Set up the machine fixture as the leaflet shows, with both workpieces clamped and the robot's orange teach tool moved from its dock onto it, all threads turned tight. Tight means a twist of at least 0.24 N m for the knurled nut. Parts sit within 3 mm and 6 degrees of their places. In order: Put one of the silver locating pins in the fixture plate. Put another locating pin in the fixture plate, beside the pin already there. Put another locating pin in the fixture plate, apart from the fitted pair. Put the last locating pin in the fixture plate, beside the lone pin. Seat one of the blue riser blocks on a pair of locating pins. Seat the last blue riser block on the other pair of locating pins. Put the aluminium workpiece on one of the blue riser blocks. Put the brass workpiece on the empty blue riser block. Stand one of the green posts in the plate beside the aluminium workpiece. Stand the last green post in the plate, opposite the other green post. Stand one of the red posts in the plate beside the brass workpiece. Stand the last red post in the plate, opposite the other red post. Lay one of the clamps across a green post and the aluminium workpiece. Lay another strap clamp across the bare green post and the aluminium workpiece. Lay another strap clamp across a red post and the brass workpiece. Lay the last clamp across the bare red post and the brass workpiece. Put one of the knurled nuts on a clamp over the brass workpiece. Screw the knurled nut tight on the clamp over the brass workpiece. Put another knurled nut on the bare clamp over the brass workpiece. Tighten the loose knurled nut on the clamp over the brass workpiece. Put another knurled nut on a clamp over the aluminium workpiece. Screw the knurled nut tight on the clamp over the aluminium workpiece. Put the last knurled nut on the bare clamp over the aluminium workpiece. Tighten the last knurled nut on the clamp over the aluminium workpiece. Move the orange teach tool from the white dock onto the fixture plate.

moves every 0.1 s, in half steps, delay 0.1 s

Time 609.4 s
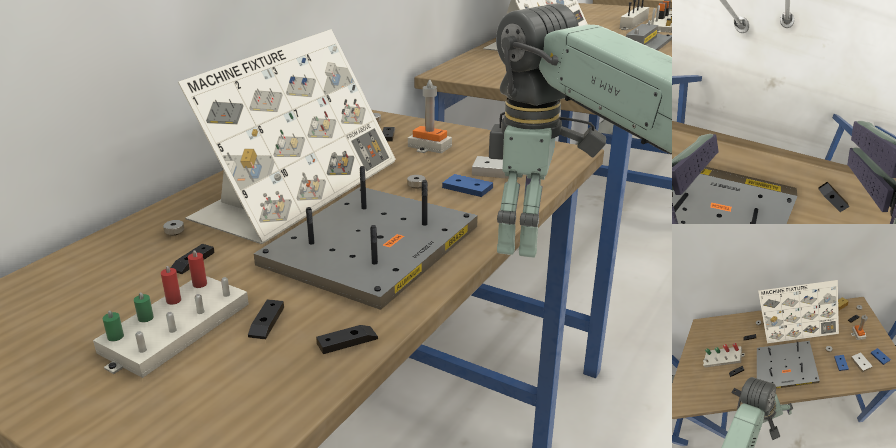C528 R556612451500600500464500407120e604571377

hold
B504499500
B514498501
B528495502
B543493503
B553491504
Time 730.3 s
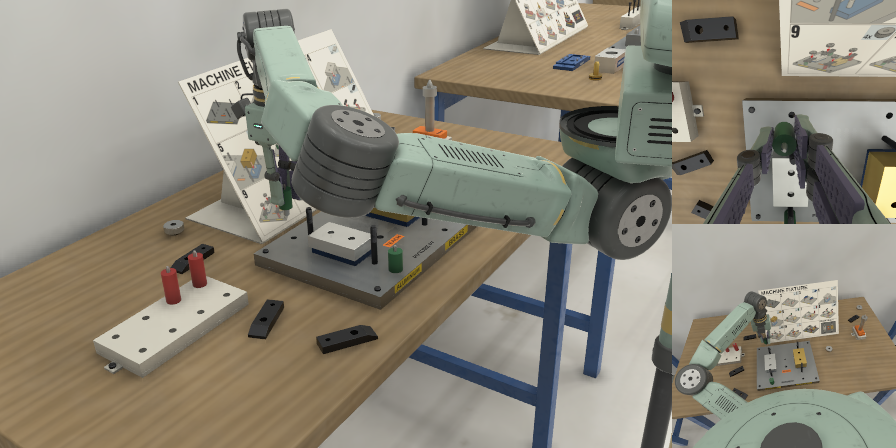C528 R475621508500600499560501580021e500574423

R503538503
R500524500
hold
R500502500
hold
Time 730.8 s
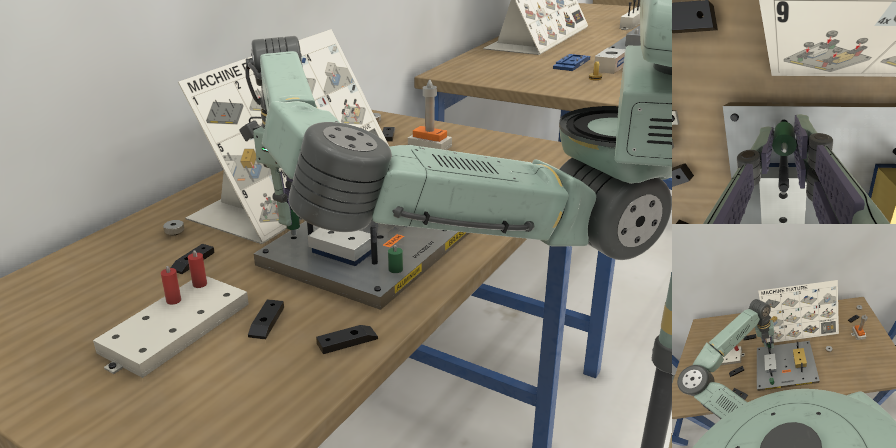C528 R476629510500600500560500580021e498578423

R500500500
hold
R500502500
R499506501
R499508501
R500508500
R500508500
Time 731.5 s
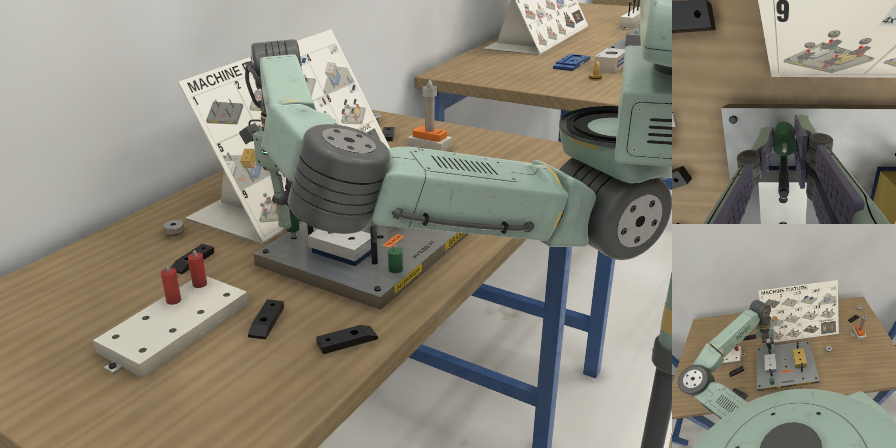C528 R476631510500600500560500580021e498579423

R500508500
R500508500
R500508500
R500510500
R500510500
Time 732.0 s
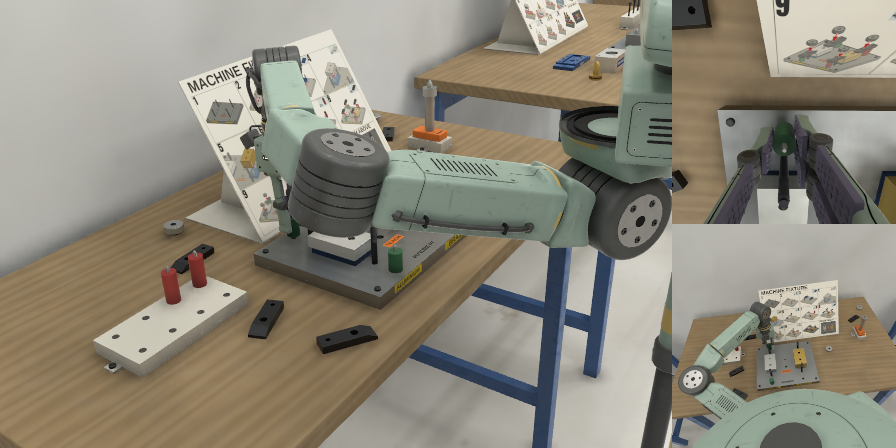C528 R476633510500600500560500580021e498580423

R500510500
R500508500
hold
hold
R500500500
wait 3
R500500500500500500515
hold
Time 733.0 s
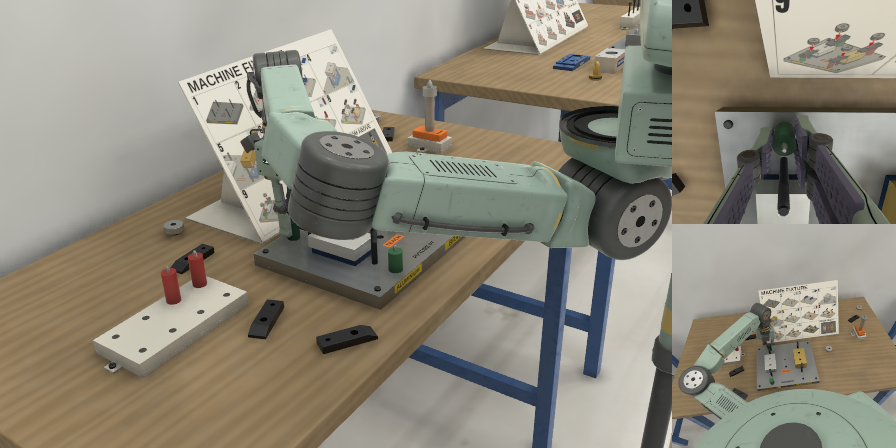C528 R476634510500600500560500580021e498580422

hold
hold
hold
hold
R500498500
R500492500
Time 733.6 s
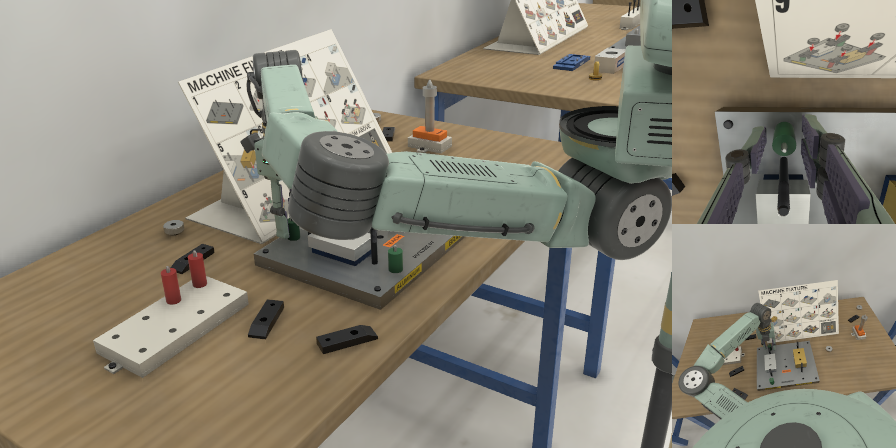C528 R476634510500600500560500580036e498580422

R500480500
R500460500
R499442499
R496428496
R486430486500500500503
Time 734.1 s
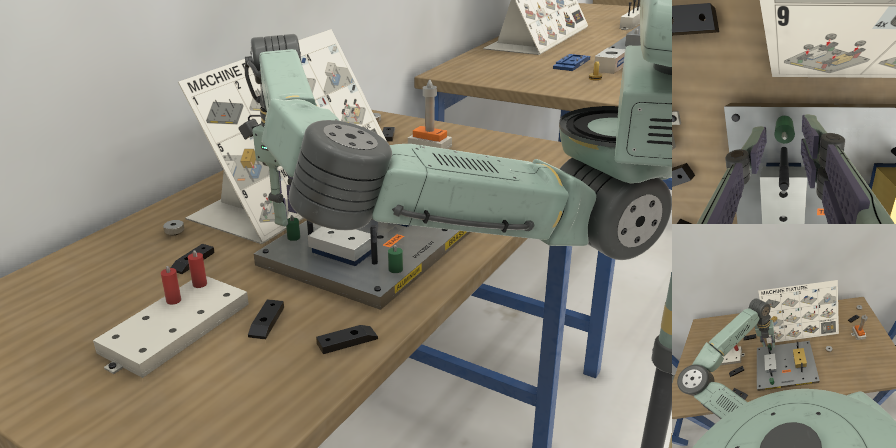C528 R476627510500600500560500580036e499577423

R471448470
R453472454
R436490436
R425502428
R423508422
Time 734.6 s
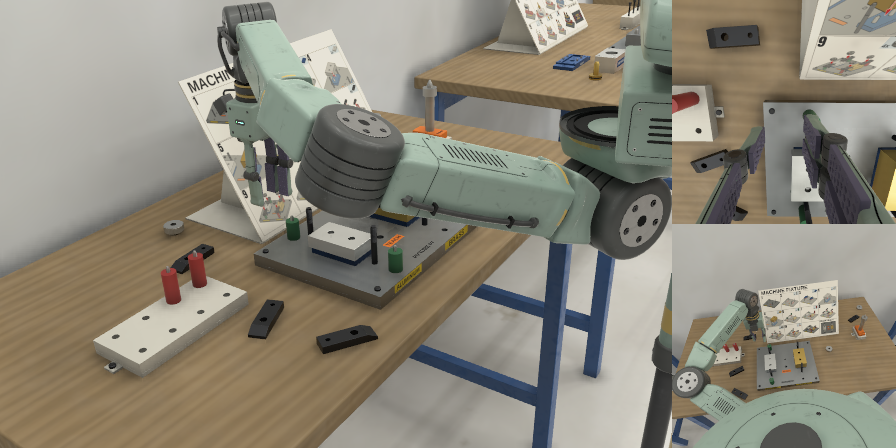C528 R465616499500600500560500580039e502574417

R424508423
R428508428
R441510441
R452514452
R465516467
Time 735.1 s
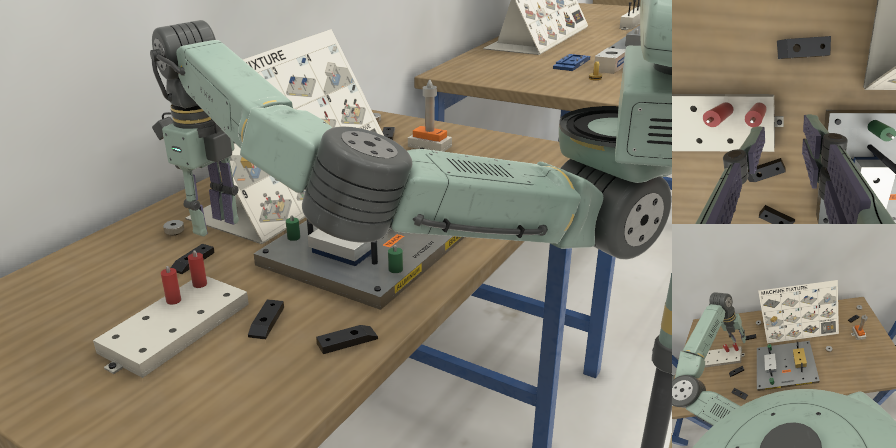C528 R448618482501600500560499580039e503576413

R478516480
R489510488
R496504496
hold
R500500500
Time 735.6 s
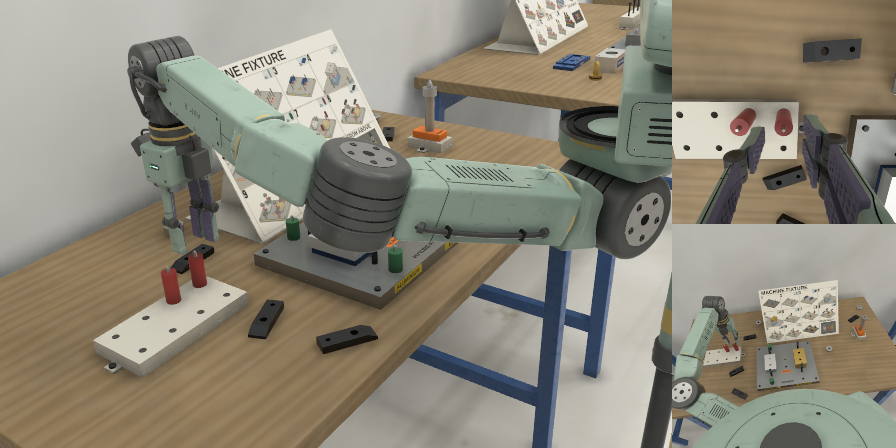C528 R443621477500600500560500580039e503578412

hold
R500502500
R500508500
R500518500
R500530500
R500536500
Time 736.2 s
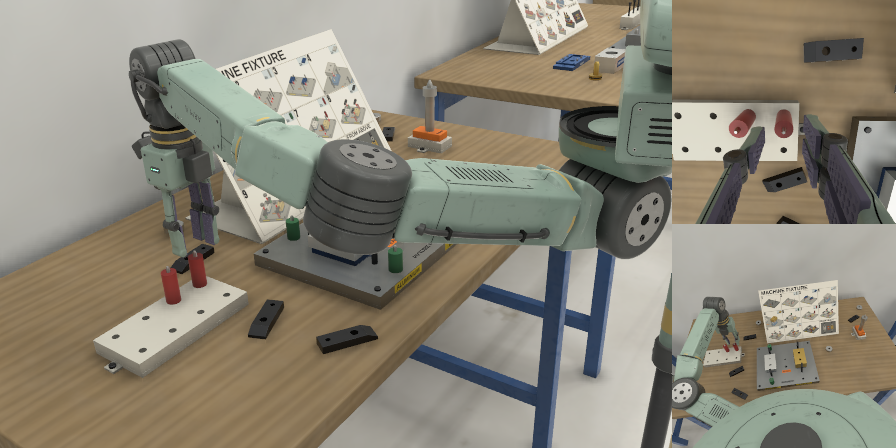C528 R443622477500600500560500580039e503579411

R500538500
R500532500500500500477
R500522500
R500512500
R500506500
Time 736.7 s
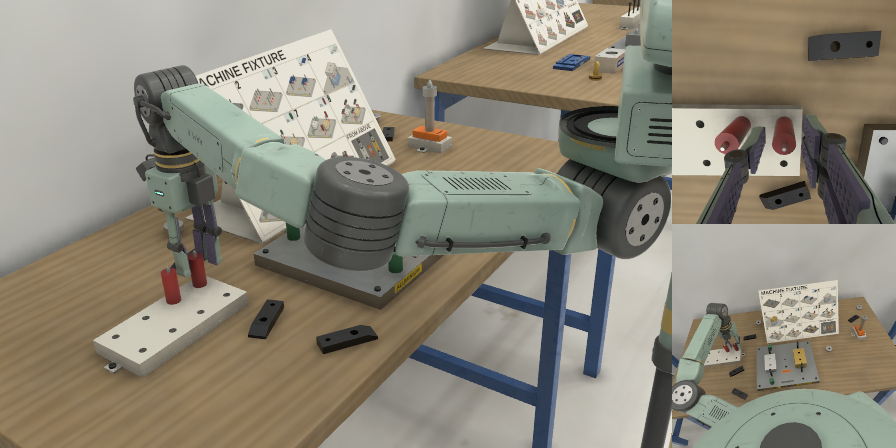C528 R443631477500600500560500580035e502583410

hold
hold
hold
hold
R500492500
R501480501
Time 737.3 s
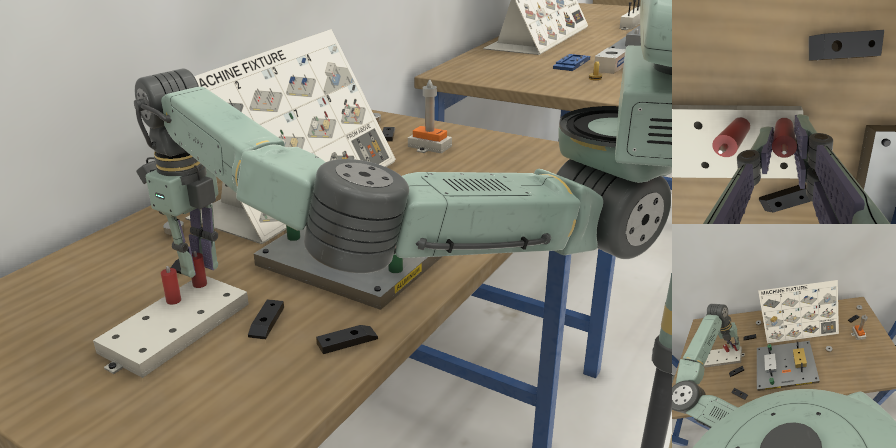C528 R443631477500600500560500580021e502583410

R504464502
R510454504
R529448511
R552450517
R577460526
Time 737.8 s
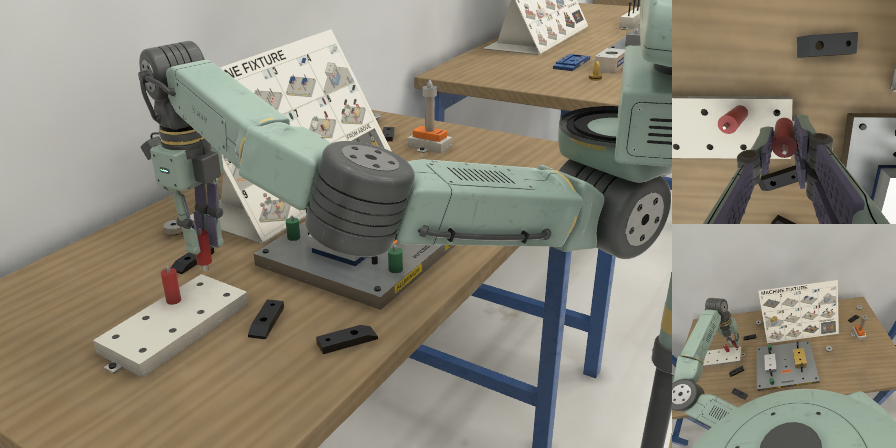C528 R447621478500600500560500580021e503579410

R595470533e515484483
R607478536
R607480536
R608480538
R608478538
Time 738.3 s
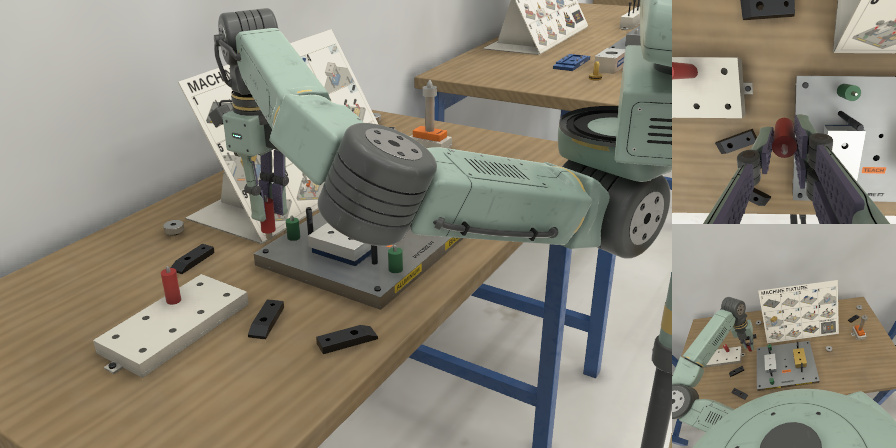C528 R472614487499600500560501580021e508573406

R608478538
R609478539
R608480538
R608480538
R609478539e498474530
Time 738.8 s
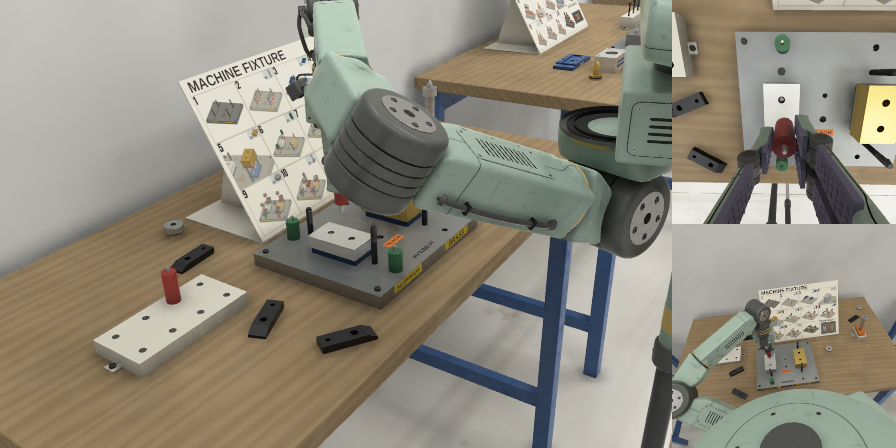C528 R503609497499600500560501580021e510564409

R607478539e481496541
R609480539e476498550
R608488538e469506560
R595506533e475502557
R580532529e472516557
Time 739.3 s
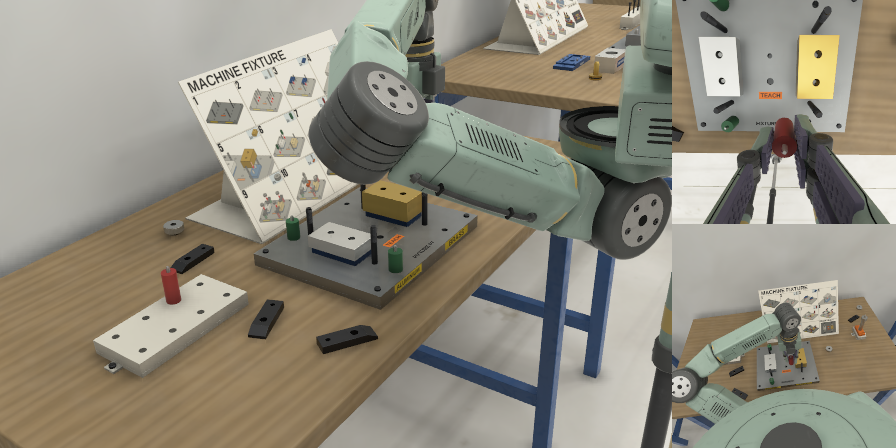C528 R528605506499600500560501580021e506562419

R556560521e468536547
R536578515e470542532
R517574506
R507560502
R501542501
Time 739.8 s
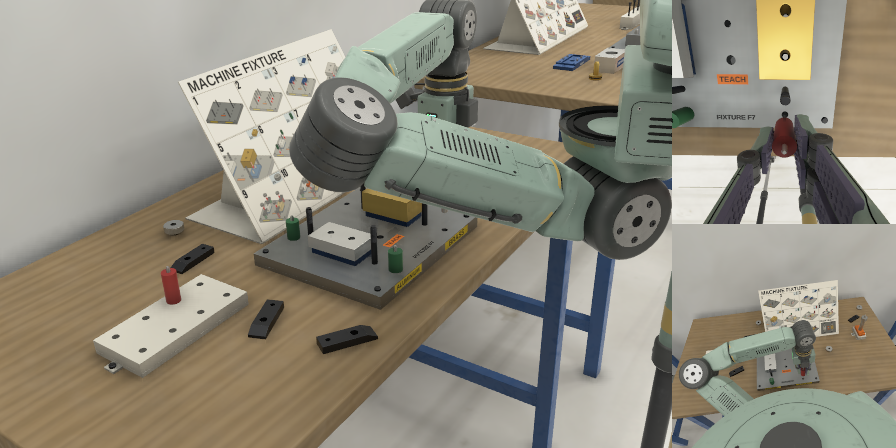C528 R539621510500600499560501580021e500569429

R500526500
hold
R500502500
hold
hold
hold
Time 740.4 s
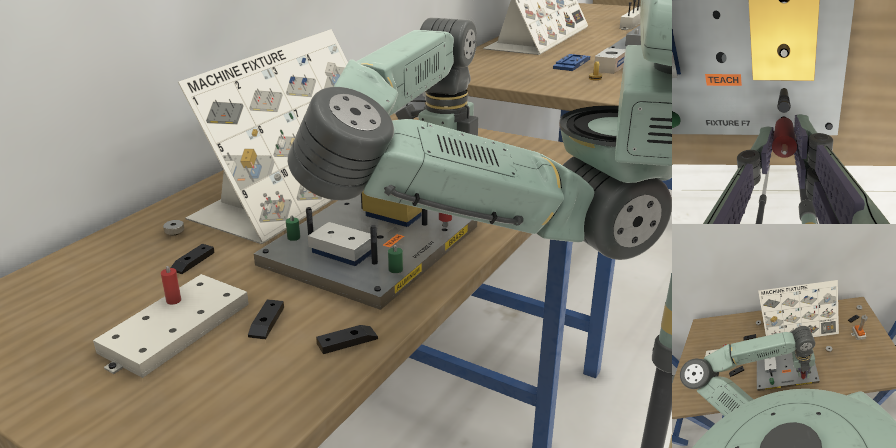C528 R539626510500600500560500580021e499571429

R499502499
R497504500
R499506501
R500508500
R500508500
R500508500
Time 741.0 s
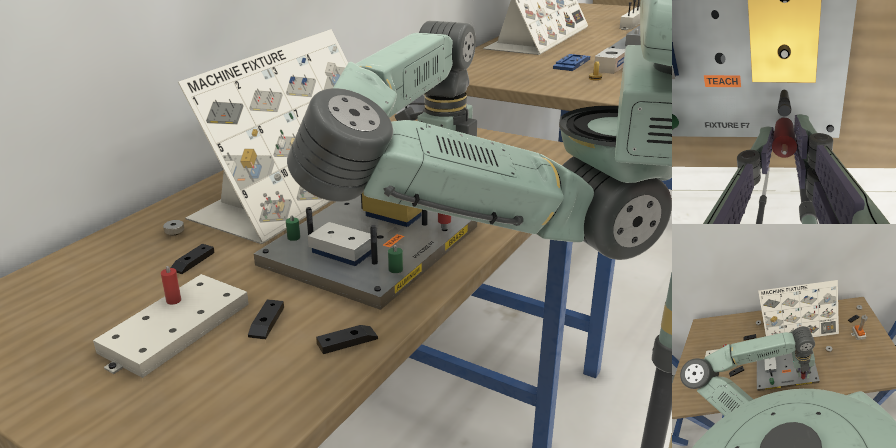C528 R539628510500600500560500580021e499572429

R500508500
R500510500
R500510500
R500510500
R500508500
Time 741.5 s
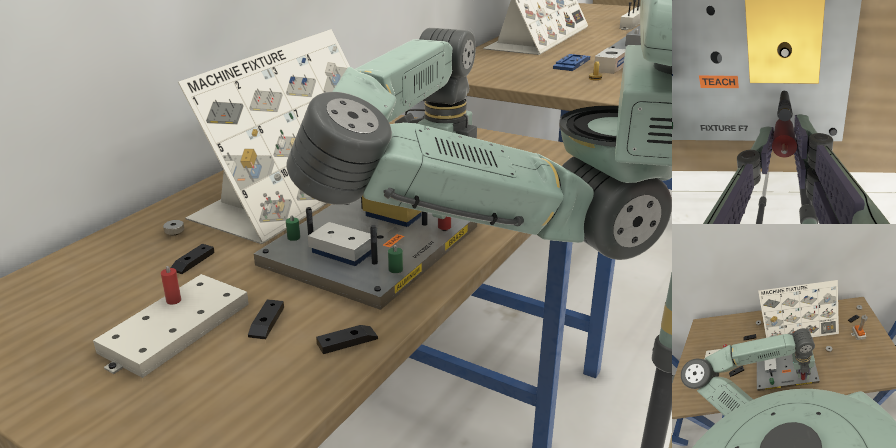C528 R539630510500600500560500580021e498573429

R500506500
R500504500
hold
hold
R500500500
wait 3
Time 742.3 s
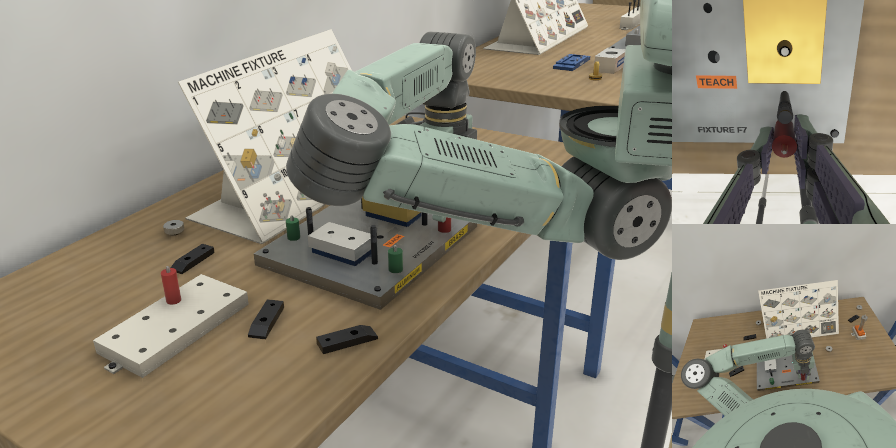C528 R539631510500600500560500580021e498573429

R500500500500500500515
hold
hold
hold
hold
hold
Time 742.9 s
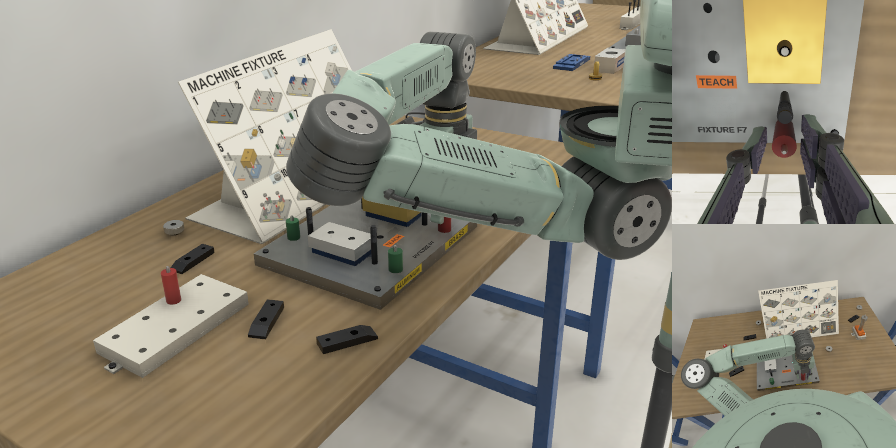C528 R539631510500600500560500580036e498573429

R500498500
R500490500
R500476500
R500456500
R499438499
R492426497
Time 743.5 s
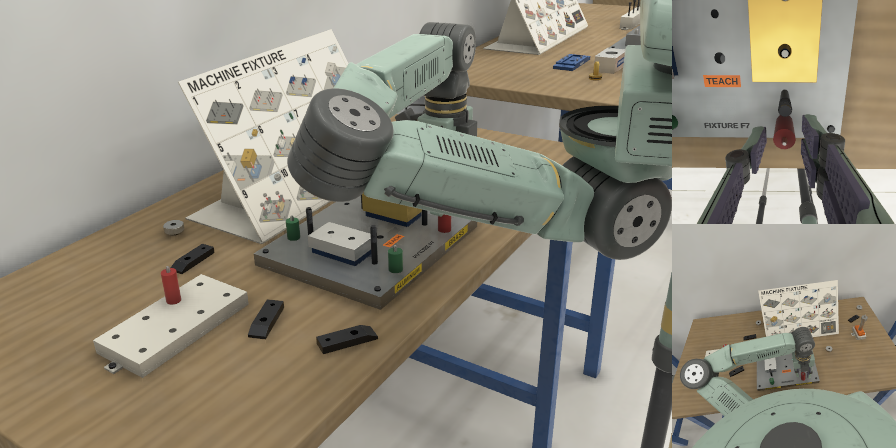C528 R539626510500600500560500580036e499571429

R479428492500502500503
R455450482
R431474472
R409494463e503540445
R396504455
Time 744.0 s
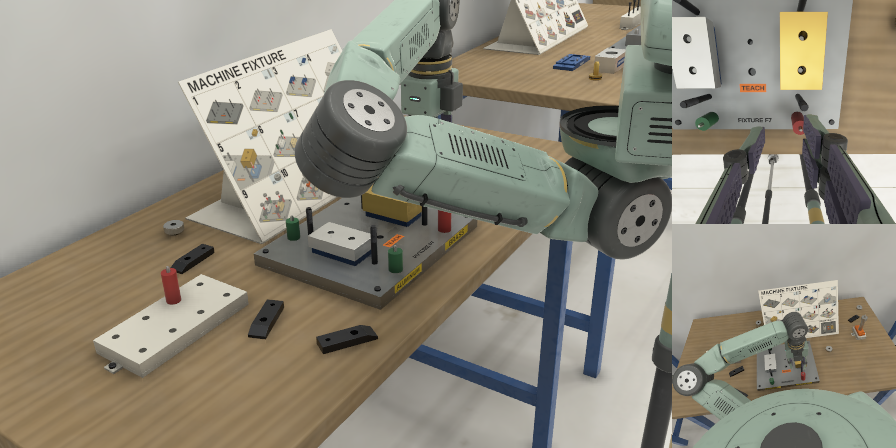C528 R530612506500600500561500580039e502569422

R392508454e520518437
R392508454e527502441
R392508454e527498450
R392508457e526492461
R391508455e519496471
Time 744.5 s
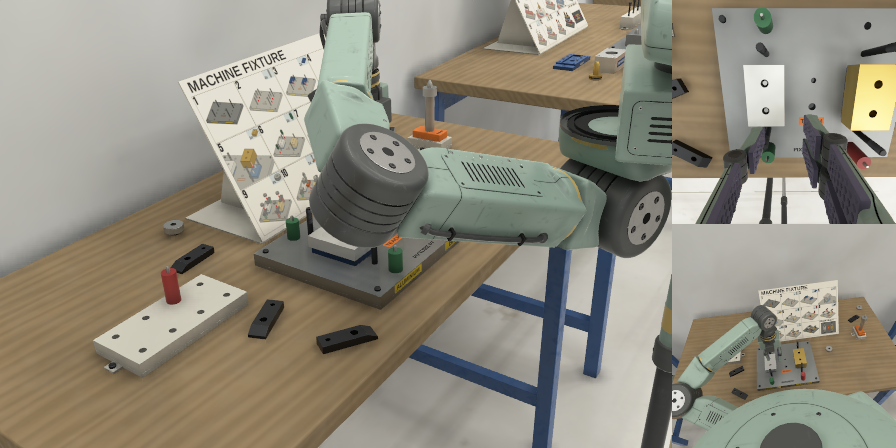C528 R503613495501600500561499580039e506575407

R392506454
R391508455
R391510455e502506496
R391508455e506486500
R391506455e501486507
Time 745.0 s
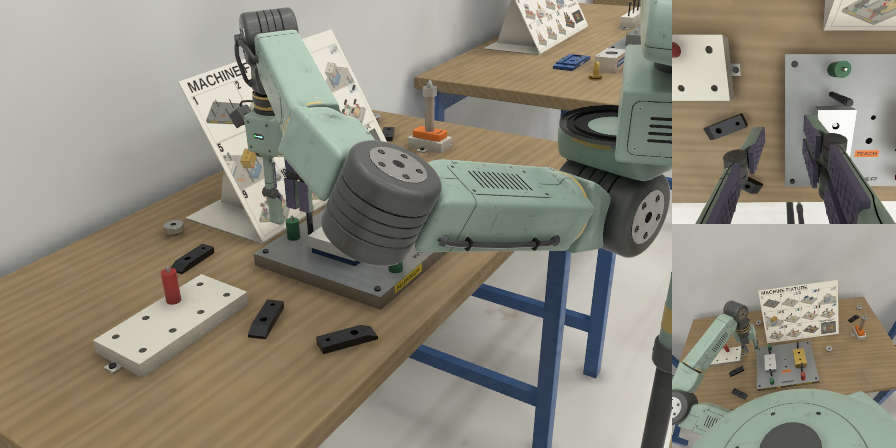C528 R475615483501600500561499580039e508577402

R389506454
R392510457
R398510459
R410510464
R427514470
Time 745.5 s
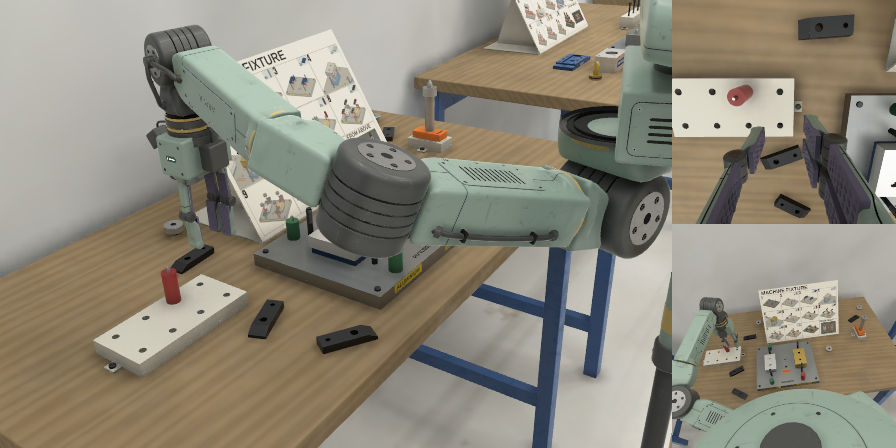C528 R448617472501600501560499580039e506577406

R447518479
R466516488
R482510495
R490506498
R497502500
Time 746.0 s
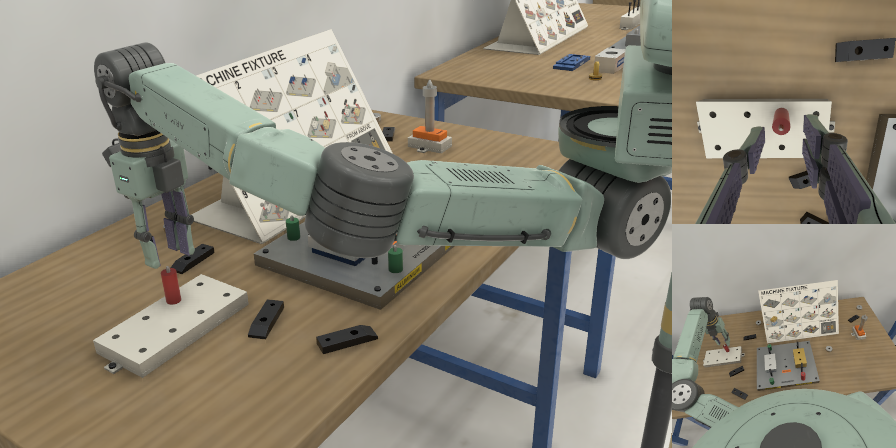C528 R435620467500600500561499580039e503579410

hold
hold
R500506500
R500514497
R500528497
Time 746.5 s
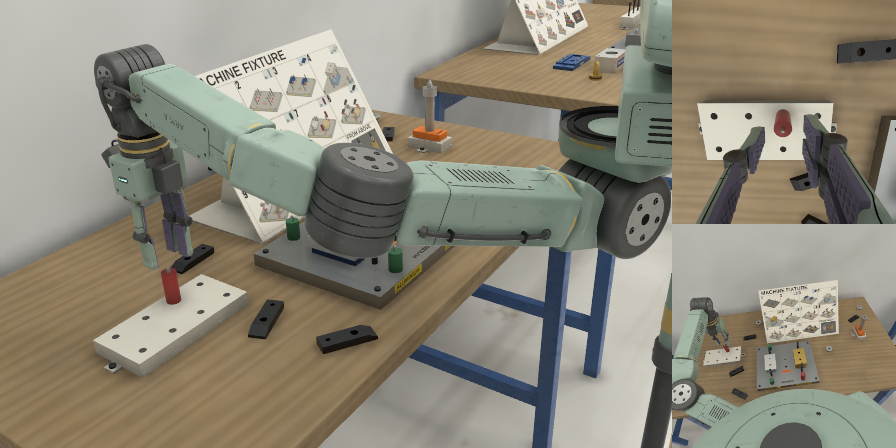C528 R435621467500600500561500580039e503579410

R501536499
R501538501
R500532500500498500477
R499526499
R500516497
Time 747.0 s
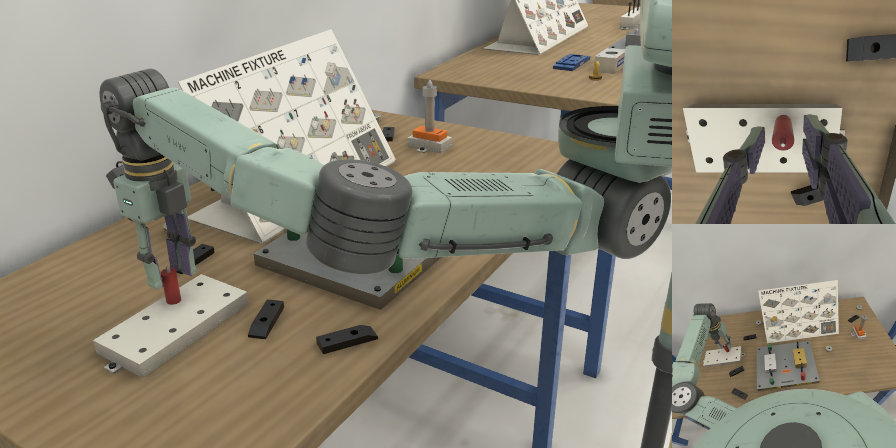C528 R435629466500600500560500580038e503583408

R500508500
hold
hold
R500492500
R501480501
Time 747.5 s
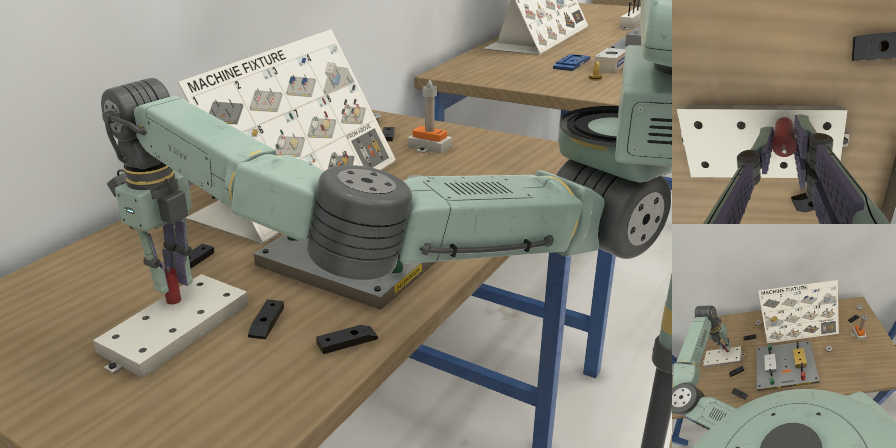C528 R435631466500600500560500580021e503584408

R503464503
R508454509
R522450526
R537452545
R557464565
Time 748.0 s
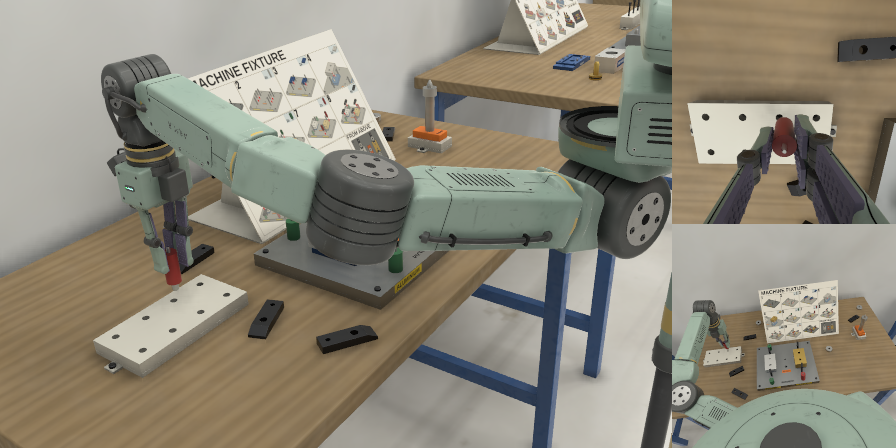C528 R437623468500600500560500580021e503580409

R569474581
R576482588
R576484588
R574484587
R576484588
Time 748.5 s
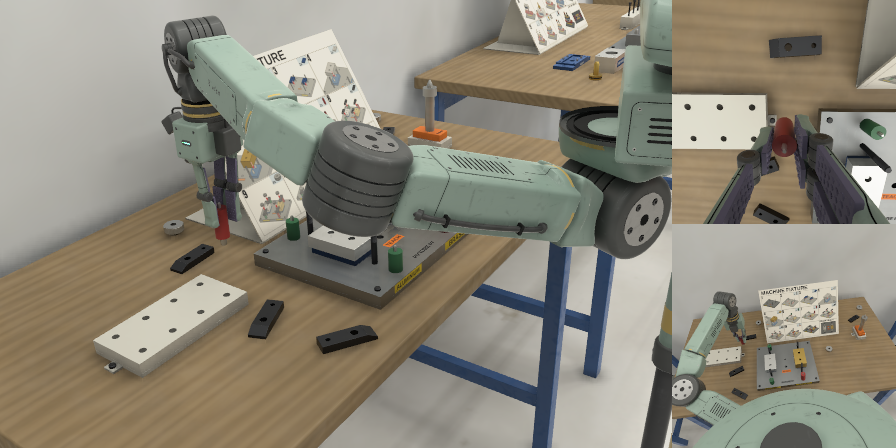C528 R454616488499600500560501580021e503574414

R577484589
R574488587
R576492588
R576494588e487492559
R577496589
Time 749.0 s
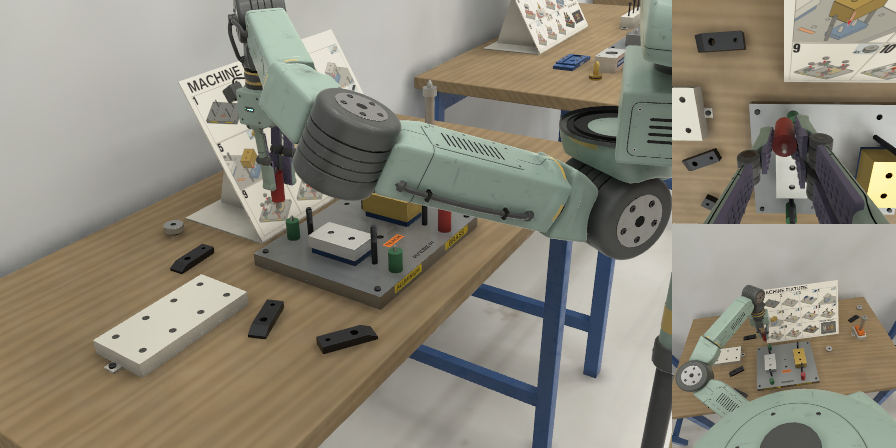C528 R474613511500600500560501580021e500569426

R576500588
R572500584
R569504578
R558520566
R540538548
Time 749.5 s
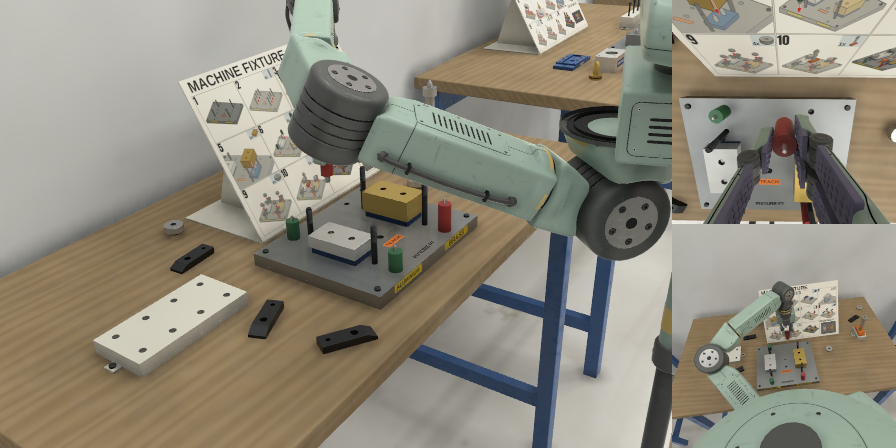C528 R495613535500600500560501580021e499567447

R522550526
R510552510
R503542503
R501526501
R500510500
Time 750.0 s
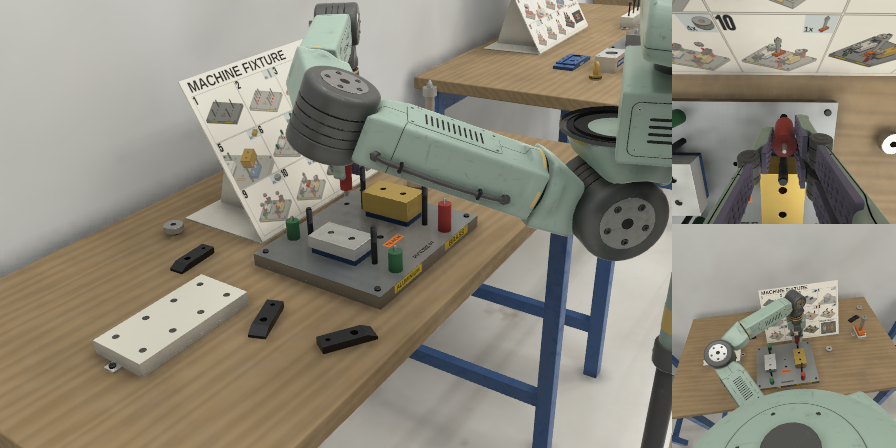C528 R499624540500600500560500580021e497570450

hold
hold
hold
R499502499
R499504499
R499508499
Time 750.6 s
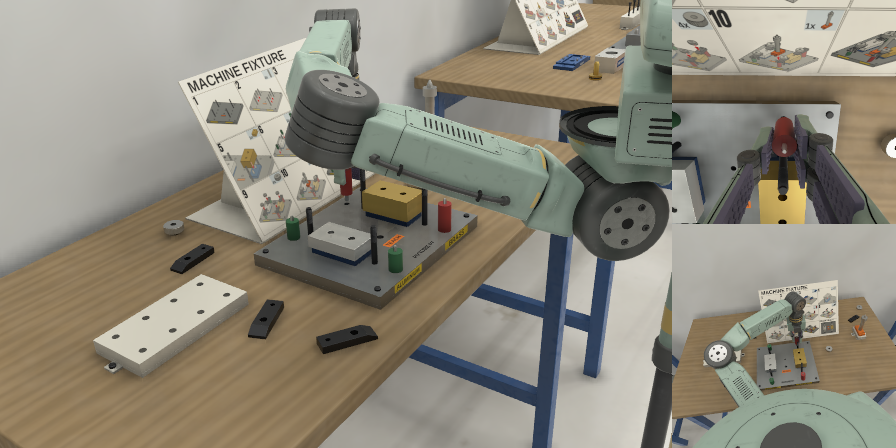C528 R499626540500600500560500580021e497571450

R500508500
R500508500
R500508500
R500510500
R500510500
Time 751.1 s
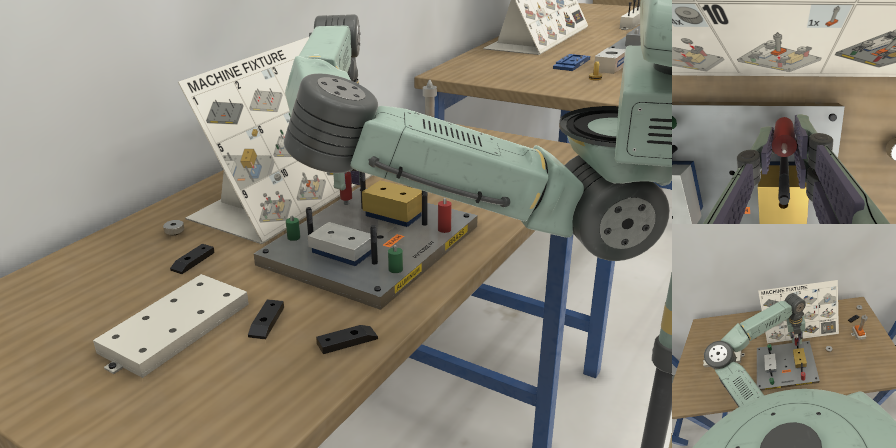C528 R499629540500600500560500580021e496572449

R500508500
R500508500
R500508500
R500508500
R500506500
